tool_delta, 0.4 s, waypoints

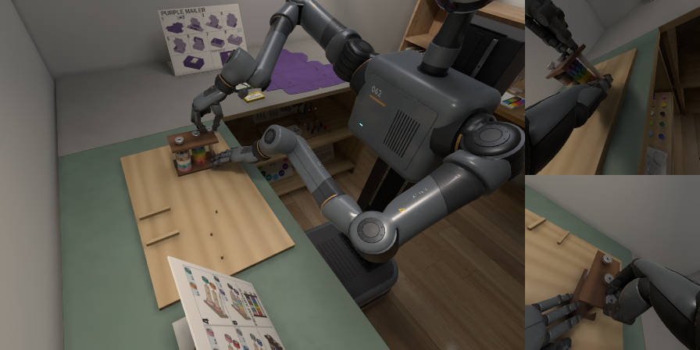R -146 519 719, -1 100 0, -98 -1 -20, 15, tips 15 28 123, 24 57 124, 6 61 125, -14 43 57. L -34 655 661, -6 100 2, 94 6 -34, 28, tips 58 -103 74, 33 -143 96, 6 -153 102, -22 -144 97. Base. Camera 660, 4 71 70, 100 -5 0

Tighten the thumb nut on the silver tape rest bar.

R494504502501499500501t500499500i500501500m500501500r500500500 L499504511492500500485t501500500i500499500m498520517r500500500 B500500501
